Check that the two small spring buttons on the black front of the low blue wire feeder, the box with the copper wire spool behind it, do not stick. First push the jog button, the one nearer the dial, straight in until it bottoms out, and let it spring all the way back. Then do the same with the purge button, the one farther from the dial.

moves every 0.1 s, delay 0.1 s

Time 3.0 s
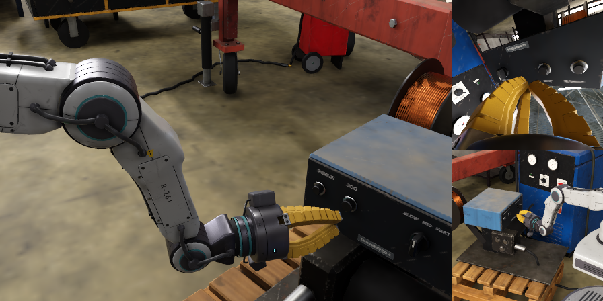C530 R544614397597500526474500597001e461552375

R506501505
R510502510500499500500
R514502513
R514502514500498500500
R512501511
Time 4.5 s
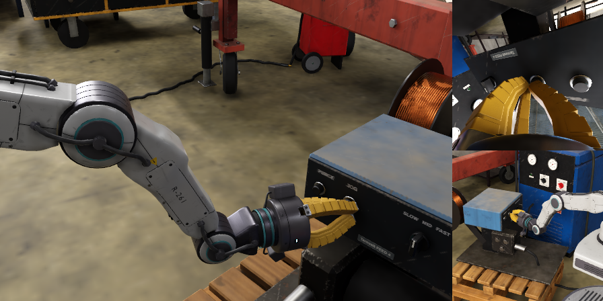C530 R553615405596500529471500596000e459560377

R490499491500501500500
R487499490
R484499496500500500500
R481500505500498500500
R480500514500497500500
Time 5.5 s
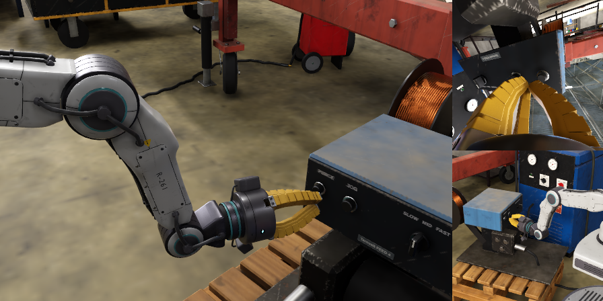C530 R538615413594500535465500594001e459553383

R505500509
R506501507500499501500
R505500505
R505499504
R504499504
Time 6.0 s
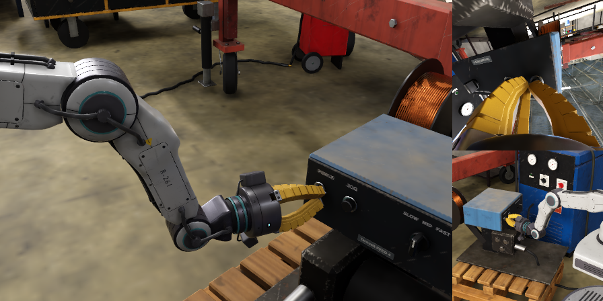C530 R541615417593501537463500593000e458555384

R504499503
hold
hold
R499499498
R494499494500501499540
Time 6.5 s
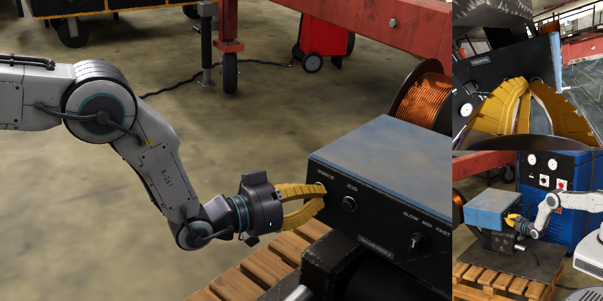C530 R541615417593501537463500593000e458556384

R489499489500501499540
R486499485500501500540
R482497481500502502540
R479496479499502504540
R479493480498502506540
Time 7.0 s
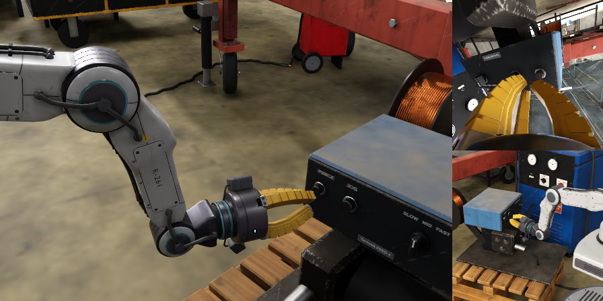C530 R534615411594502535465500594014e459551383

R480492480497502508540
R482490481497502509540
R484489483497502510540
R486489486497502510540
R488489488497501510540
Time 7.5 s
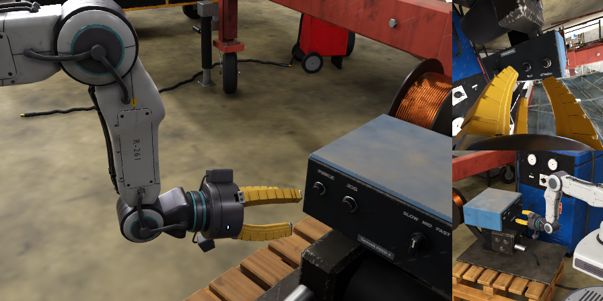C530 R524610401593519531469500595056e461534380

R492491491497501508540
R495493494498501507500
R497496497
hold
hold
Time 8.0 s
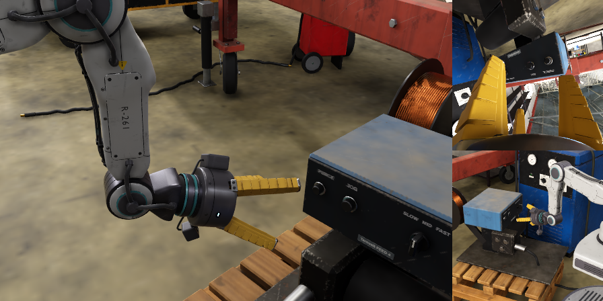C530 R521606398591531529470500595098e460522379

R500500499
hold
hold
R500500500
hold
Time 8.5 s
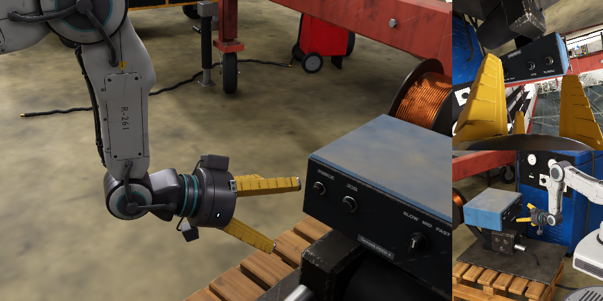C530 R521606398591531528470500595101e460522378

hold
hold
hold
hold
hold
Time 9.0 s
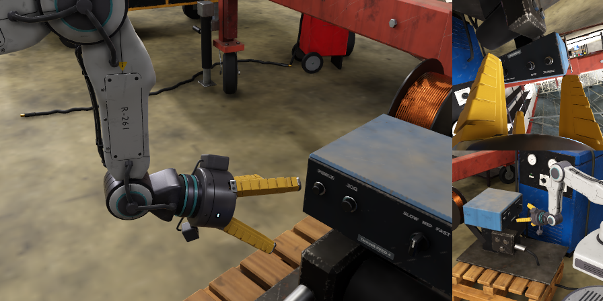C530 R521606398591531529470500595101e460522378

done
